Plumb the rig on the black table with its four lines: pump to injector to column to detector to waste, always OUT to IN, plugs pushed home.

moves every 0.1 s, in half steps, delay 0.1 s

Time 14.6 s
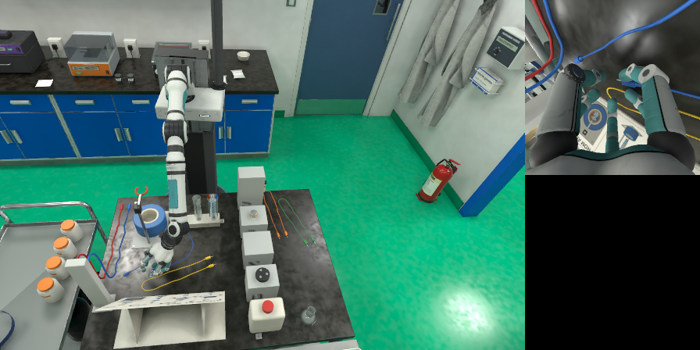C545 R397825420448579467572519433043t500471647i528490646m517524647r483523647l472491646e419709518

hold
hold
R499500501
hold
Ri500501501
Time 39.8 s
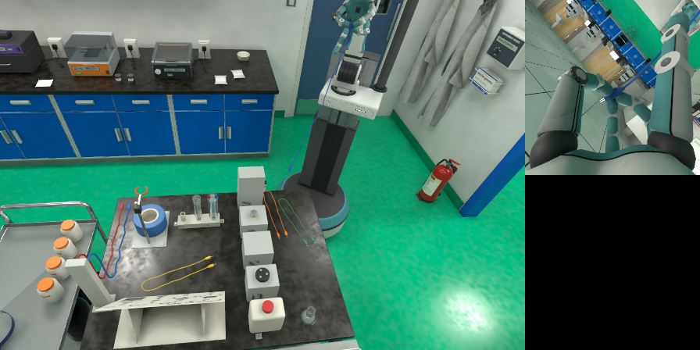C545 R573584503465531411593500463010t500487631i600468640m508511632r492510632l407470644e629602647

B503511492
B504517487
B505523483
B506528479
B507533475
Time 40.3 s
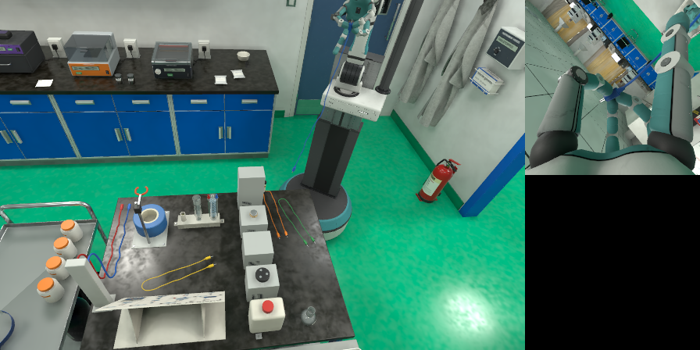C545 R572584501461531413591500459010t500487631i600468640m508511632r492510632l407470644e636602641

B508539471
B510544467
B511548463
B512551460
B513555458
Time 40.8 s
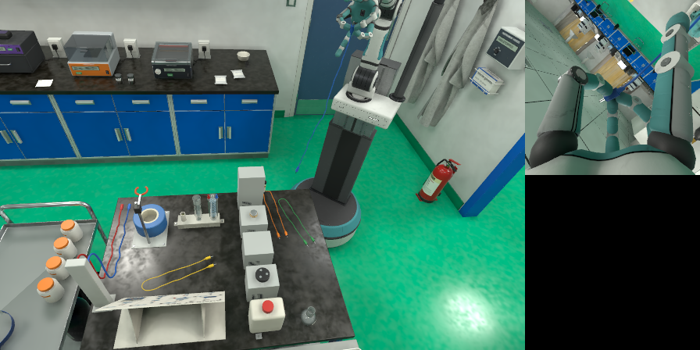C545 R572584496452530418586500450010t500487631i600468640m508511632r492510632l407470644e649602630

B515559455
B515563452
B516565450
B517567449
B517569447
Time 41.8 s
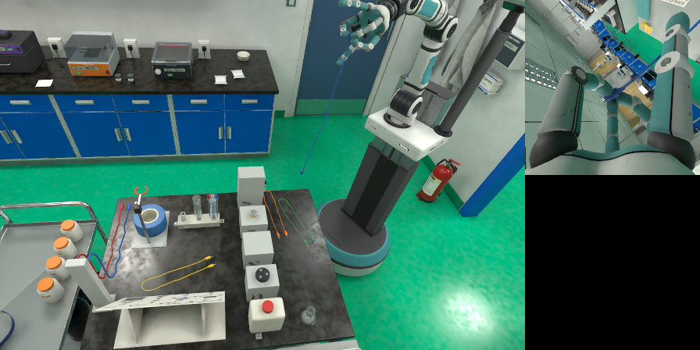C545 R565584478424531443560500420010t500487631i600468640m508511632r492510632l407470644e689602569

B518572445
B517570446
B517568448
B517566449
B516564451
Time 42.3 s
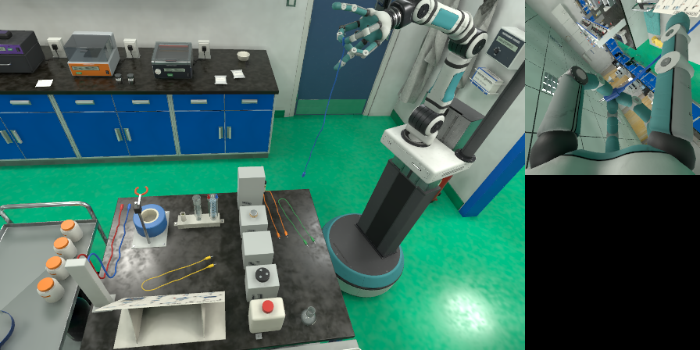C545 R559584471414530459543500410010t500487631i600468640m508511632r492510632l407470644e698602535

B514561453
B513558456
B513554459
B512550462
B511546465
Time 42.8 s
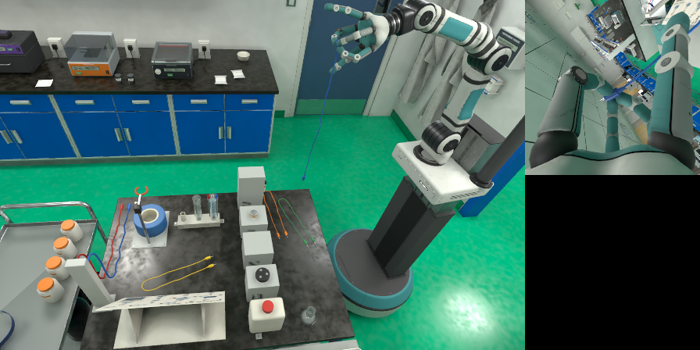C545 R552584465408531474527500404010t500487631i600468640m508511632r492510632l407470644e701602506

B509542468
B508537472
B507531476
B506526480
B504520484
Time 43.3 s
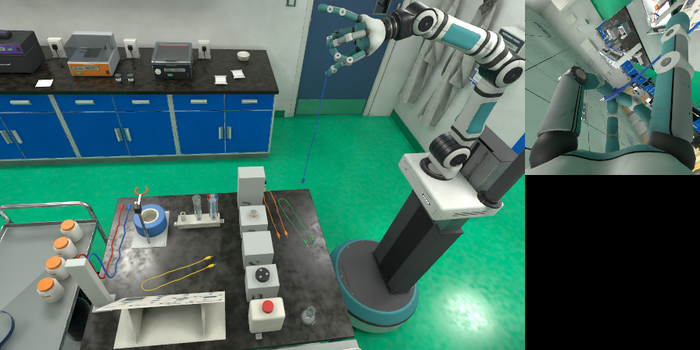C545 R548584462406531484517500401010t500487631i600468640m508511632r492510632l407470644e700602488

B503515489
B502509493
hold
hold
hold
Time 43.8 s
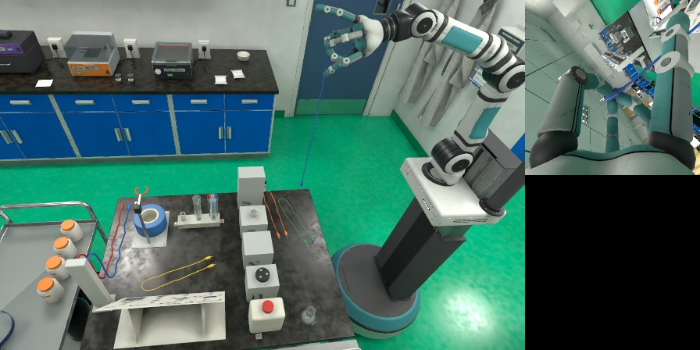C545 R546584462406531487514500401010t500487631i600468640m508511632r492510632l407470644e700602484

R510502493500498500500
R515510478500496497500
R523518469501494496500
R531528464501492493500
R541542459501490490500
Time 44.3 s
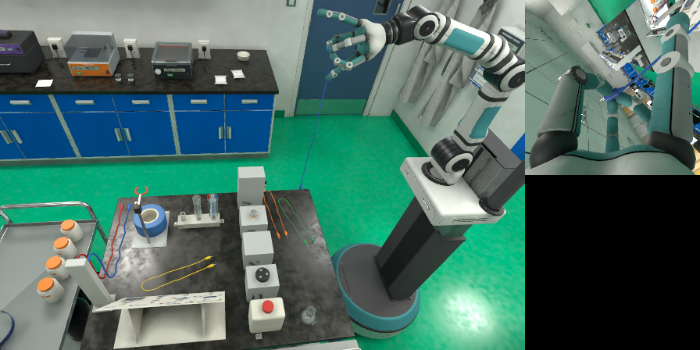C545 R550588457407533484517500401010t500487631i600468640m508511632r492510632l407470644e703602485

R549554456502490486500
R555568458504490484500
R558580461504490481500
R557588471506490479500
R554592480506492479500
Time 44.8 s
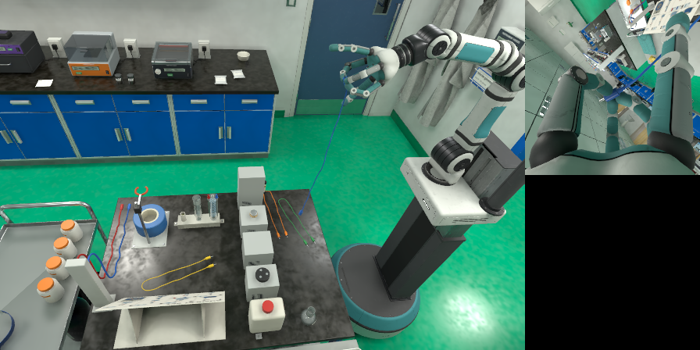C545 R563606445414546477526500403010t500487631i600468640m508511632r492510632l407470644e713603488

R550596487506494479500
R546600491506496476500
R541602497508496474500
R535602500506496476500
R533604503506498476500
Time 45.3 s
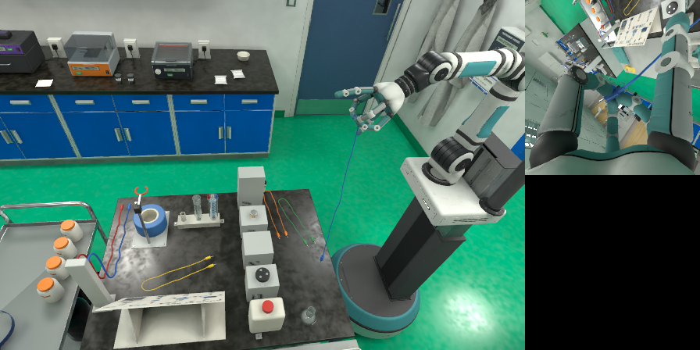C545 R576634441427564477530500405010t500487631i600468640m508511632r492510632l407470644e718604490

R527604506509498476500
R521596506508498477500
R514586505506500481500
R509572505505500483500
R507558504505500486500
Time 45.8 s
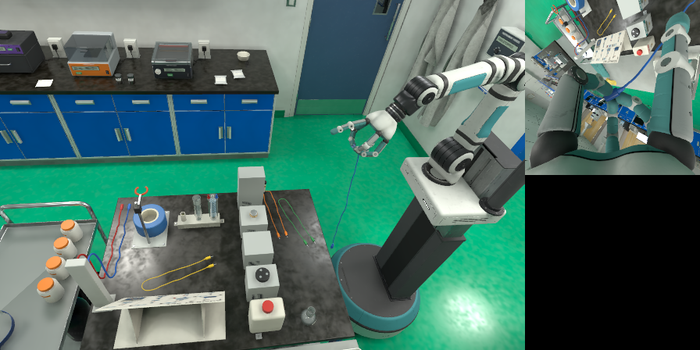C545 R582660442441578481531500405010t500487631i600468640m508511632r492510632l407470644e714603489

R504534504503500491500
hold
R502498504
hold
hold
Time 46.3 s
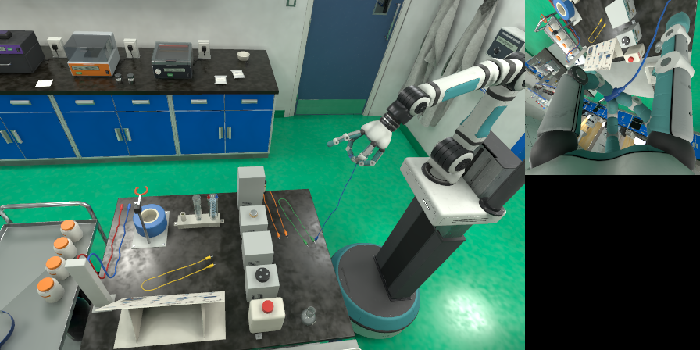C545 R583667442445582482531500405010t500487631i600468640m508511632r492510632l407470644e712603489

hold
R499498501
R497498503
hold
hold
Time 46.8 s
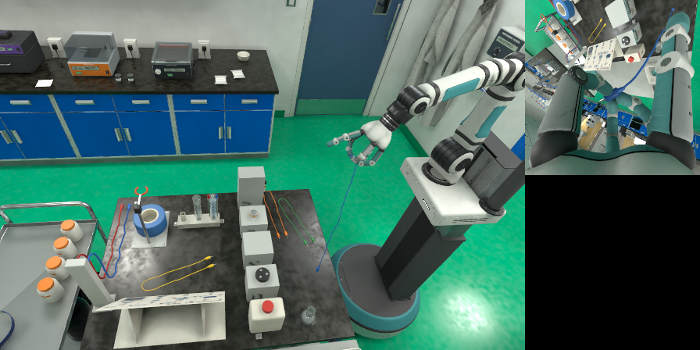C545 R583666442445582482531500405010t500487631i600468640m508511632r492510632l407470644e712603489

hold
hold
hold
hold
hold
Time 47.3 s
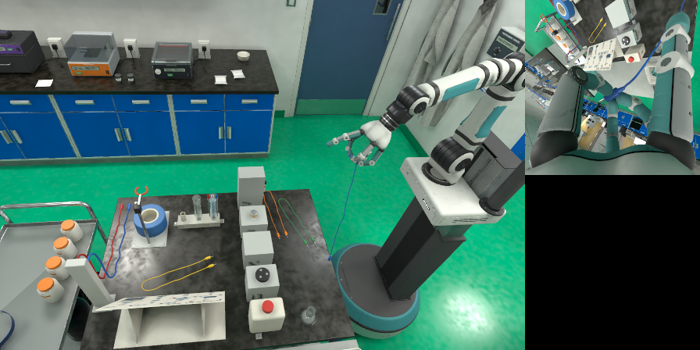C545 R583666442445582482531500405010t500487631i600468640m508511632r492510632l407470644e712603489

hold
Rm497495496l501501500
hold
hold
Rl503501501
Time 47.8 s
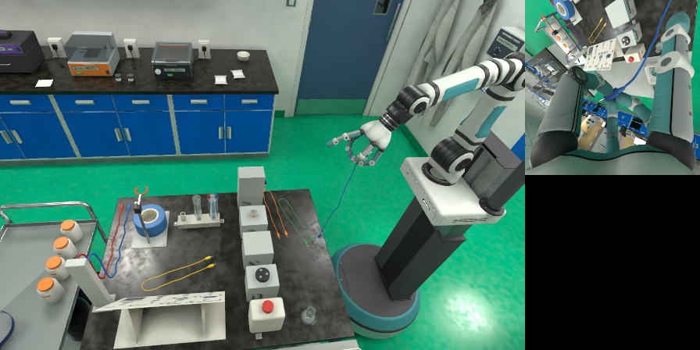C545 R583666442445582482531500405010t500487631i600468640m507511632r492510632l408470644e712603489

hold
hold
hold
hold
hold
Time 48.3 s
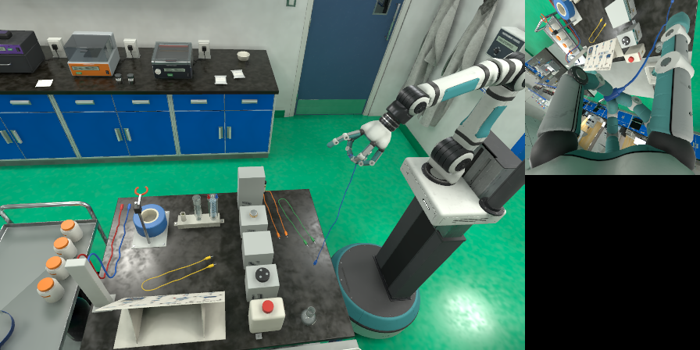C545 R583666442445581482531500405010t500487631i600468640m507511632r492510632l411471645e712603489

hold
hold
hold
hold
hold
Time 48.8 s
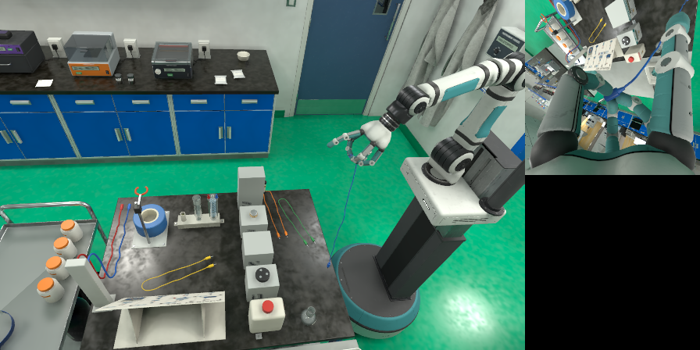C545 R583666442445582482531500405010t500487631i600468640m507511632r492510632l411471645e712603489

hold
hold
hold
hold
hold
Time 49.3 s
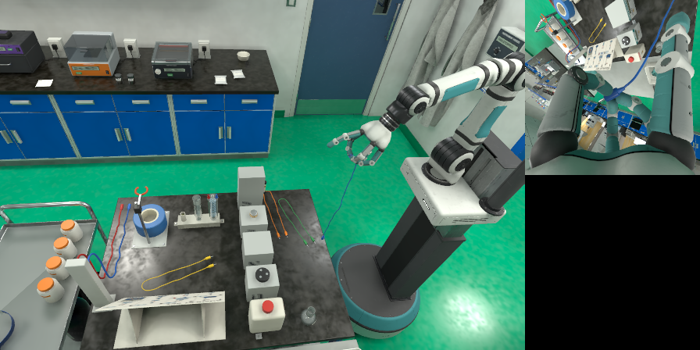C545 R583666442445582482531500405010t500487631i600468640m507511632r492510632l411471645e712603489

hold
hold
hold
hold
hold
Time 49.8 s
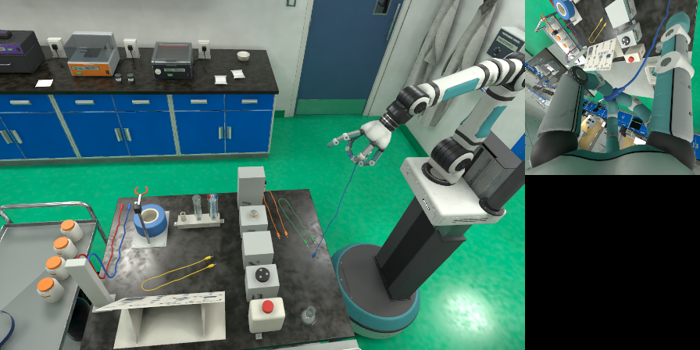C545 R583666442445581482531500405010t500487631i600468640m507511632r492510632l411471645e712603489

hold
hold
hold
hold
hold
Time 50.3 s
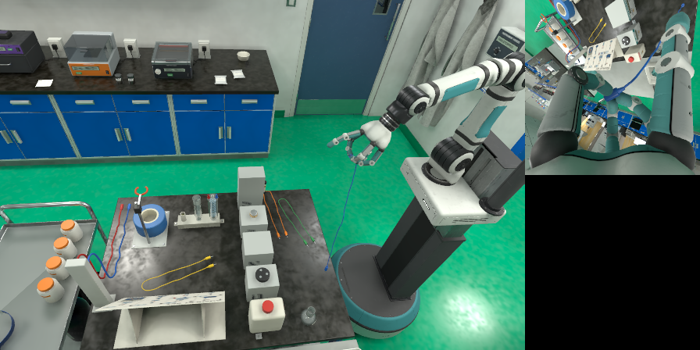C545 R583666442445582482531500405010t500487631i600468640m507511632r492510632l411471645e712603489

hold
hold
hold
hold
hold
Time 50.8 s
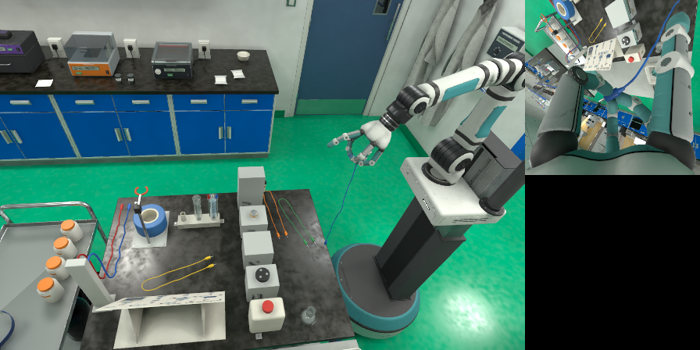C545 R583666442445582482531500405010t500487631i600468640m507511632r492510632l411471645e712603489

hold
hold
hold
hold
hold
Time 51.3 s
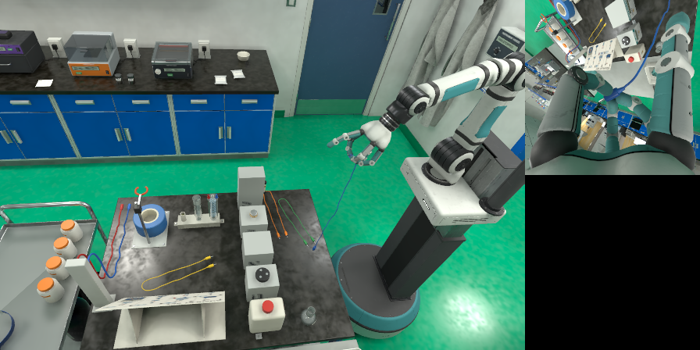C545 R583666442445581482531500405010t500487631i600468640m507511632r492510632l411471645e712603489

hold
hold
hold
Rm498494496
hold
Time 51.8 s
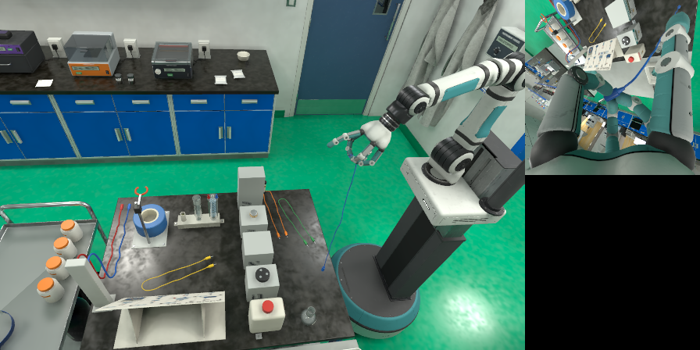C545 R583666442445582482531500405010t500487631i600468640m507511632r492510632l411471645e712603489

hold
hold
hold
hold
hold
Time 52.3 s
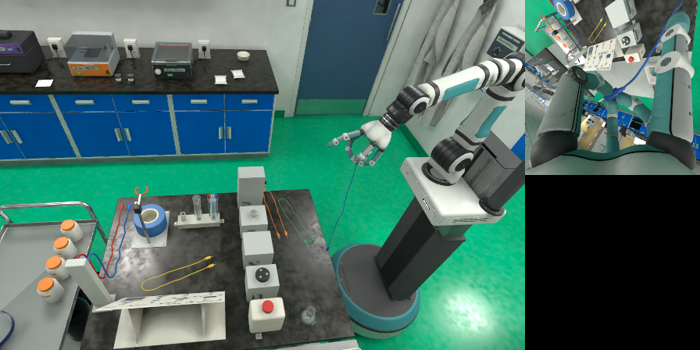C545 R583666442445582482531500405010t500487631i600468640m507511632r492510632l411471645e712603489

hold
hold
hold
hold
hold
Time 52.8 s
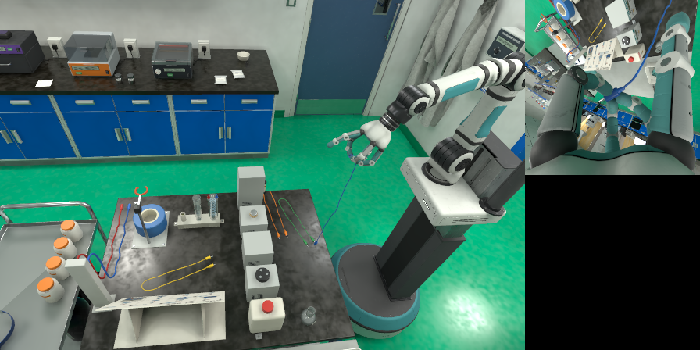C545 R583666442445582482531500405010t500487631i600468640m508511632r492510632l411471645e712603489

hold
hold
hold
hold
hold
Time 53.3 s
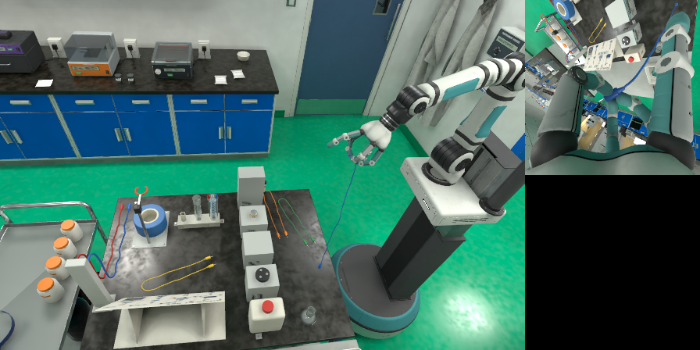C545 R583666442445582482531500405010t500487631i600468640m507511632r492510632l411471645e712603489

hold
hold
hold
hold
hold
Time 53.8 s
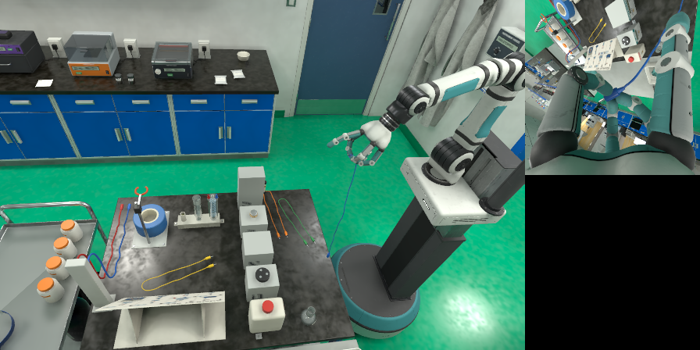C545 R583666442445582482531500405010t500487631i600468640m508511632r492510632l411471645e712603489

hold
hold
hold
hold
hold
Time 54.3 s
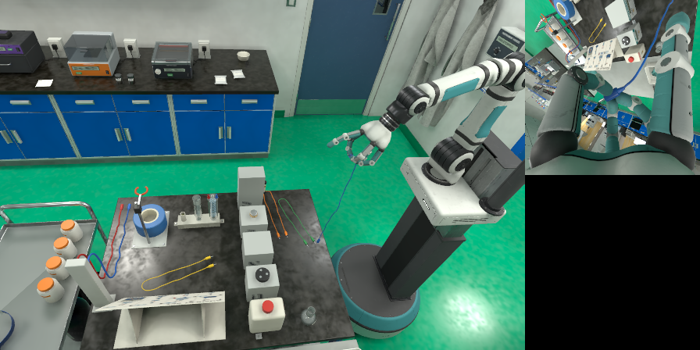C545 R583666442445582482531500405010t500487631i600468640m508511632r492510632l411471645e712603489

hold
hold
hold
hold
hold
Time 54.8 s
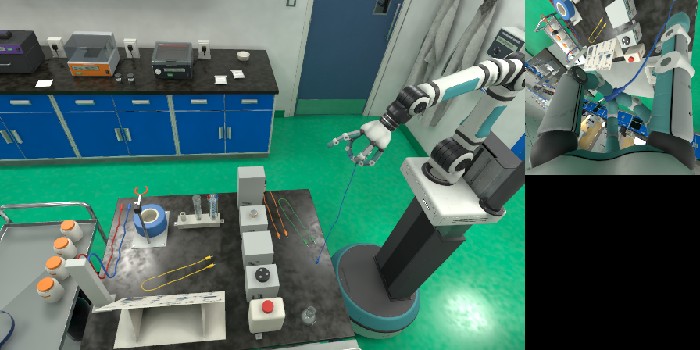C545 R583666442445582482531500405010t500487631i600468640m507511632r492510632l411471645e712603489

hold
hold
hold
hold
hold
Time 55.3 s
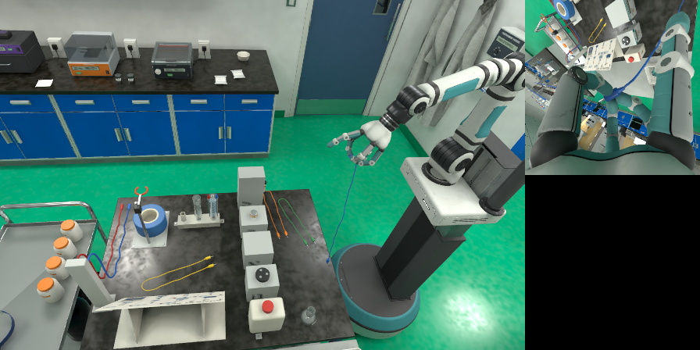C545 R583666442445582482531500405010t500487631i600468640m507511632r492510632l411471645e712603489

hold
hold
hold
hold
hold
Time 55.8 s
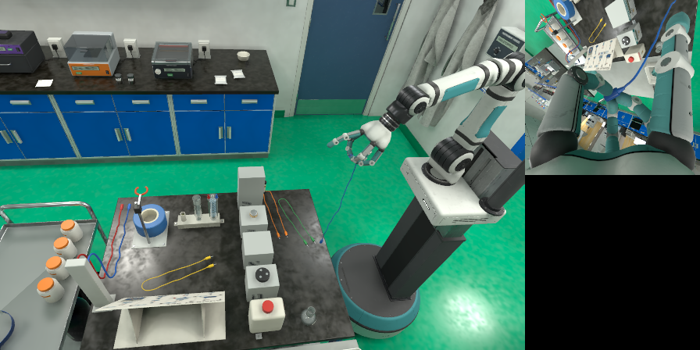C545 R583666442445582482531500405010t500487631i600468640m508511632r492510632l411471645e712603489

hold
hold
hold
hold
hold
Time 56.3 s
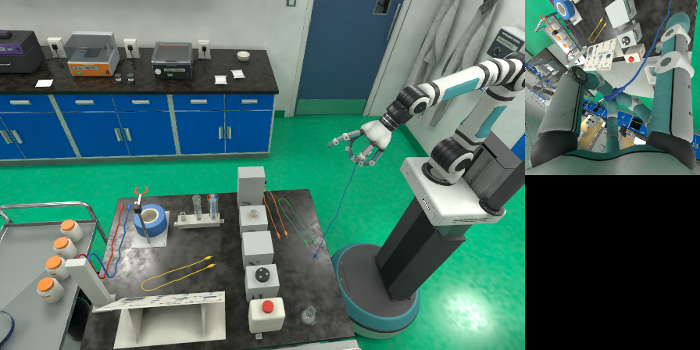C545 R583666442445581482531500405010t500487631i600468640m507511632r492510632l411471645e712603489

hold
hold
hold
hold
hold
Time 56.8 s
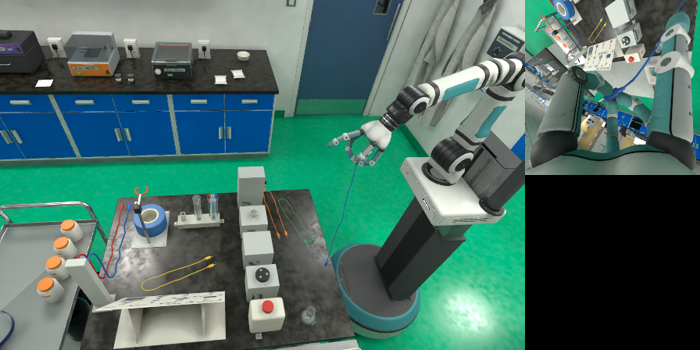C545 R583666442445582482531500405010t500487631i600468640m507511632r492510632l411471645e712603489

hold
hold
hold
R505520483501496496500
R510542463504492490500
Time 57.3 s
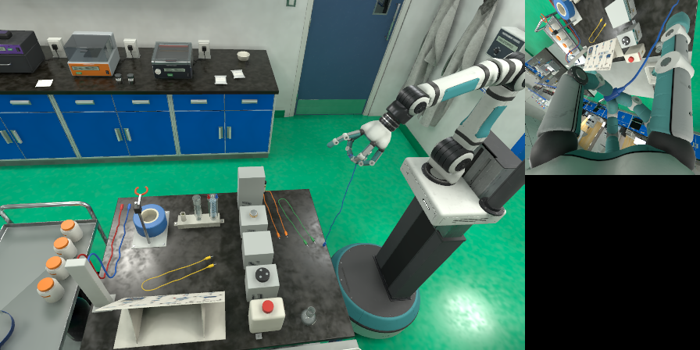C545 R583667442445582482531500405010t500487631i600468640m507511632r492510632l411471645e711603488

R511548447504488490500
R511546439504486490500
R513556433505486488500
R513570430507486484500
R512580429508486483500
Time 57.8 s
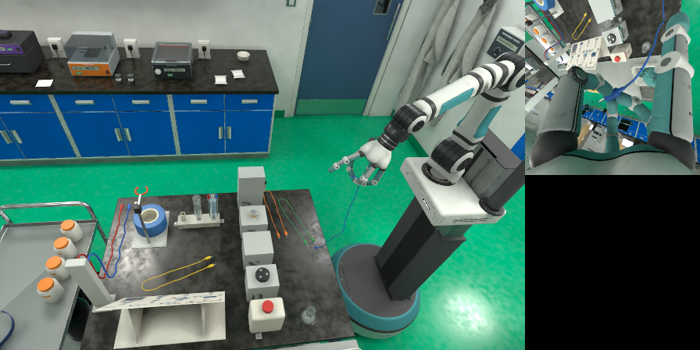C545 R586682425456588481542501409010t500487631i600468640m507511632r492510632l411471645e699602483

R510582427508486483500
R513580427507486484500
R514576426508484486500
R516576424508484486500
R516576424508486486500
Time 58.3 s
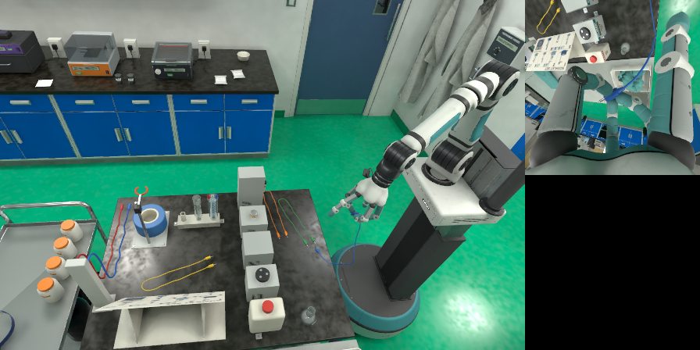C545 R589704405473595484554501416010t500487631i600468640m507511632r492510632l411471645e680606469

R514576423508486486500
R517576423511486485500
R517576423511488485500
R517576423509488487500
R516576424509488487500
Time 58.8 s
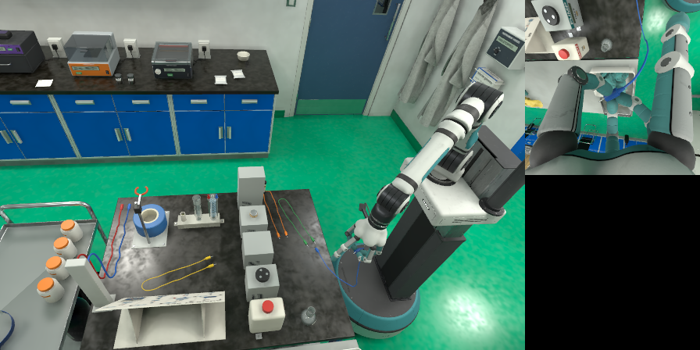C545 R593726383488599491564501423010t500487631i600468640m507511632r492510632l411471645e665618449

R511574423511488488500
R496574425510490490500
R476574431508496491500
R447570454508508497500
R426564480506522503500
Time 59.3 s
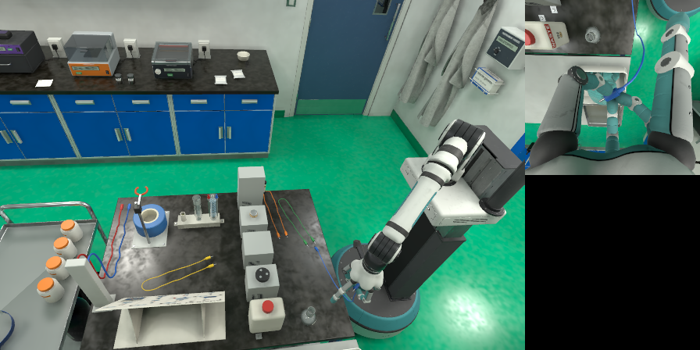C545 R591747363499600501569501428010t500487631i600468640m507511632r492510632l411471645e652642430

R417558513503544506500
R419554540503562506500
R430548560504572504500
R449546573504576504500
R469544580506578503500
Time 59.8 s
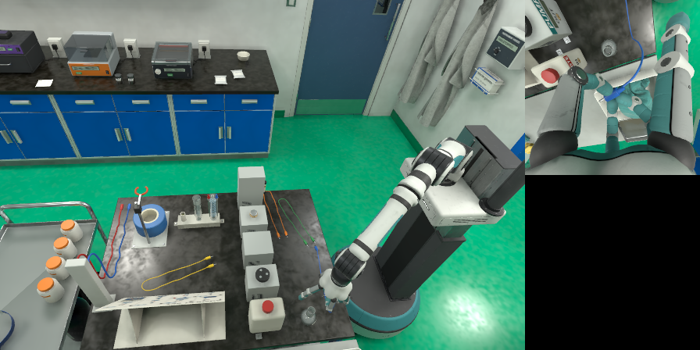C545 R570762371499600507526507404010t500487631i600468640m507511632r492510632l411471645e640658430

R483542585506578503500
R497542585504578501500
R510540580504578498500
R518542577506578497500
R520544576506576497500
